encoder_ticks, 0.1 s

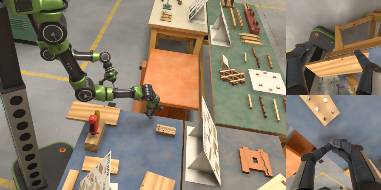R joints 19 13 74 25 -55 138, 590 -354 872, 0 0 -100, -97 -25 0, 0, tips 0 -10 144, 12 7 146, -12 2 145. L joints -20 7 78 37 -67 129, 470 -1 852, -18 -6 -98, 41 -91 -2, 112, tips 0 65 146, 12 -64 146, -12 -64 146. Torso joints 764. Base. Camera -243 -1361 2108, 46 62 -64, 84 -53 9
2262,2198,2892,2337,1426,3618,0,0,-10,144,12,7,146,-12,2,145,1824,2133,2932,2469,1289,3514,112,0,65,146,12,-64,146,-12,-64,146,764,0,0,2048

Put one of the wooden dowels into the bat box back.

2210,2109,3003,2371,1373,3554,0,0,-6,143,12,1,144,-12,0,144,1823,2133,2932,2469,1289,3514,112,0,65,146,12,-64,146,-12,-64,146,764,0,0,2048
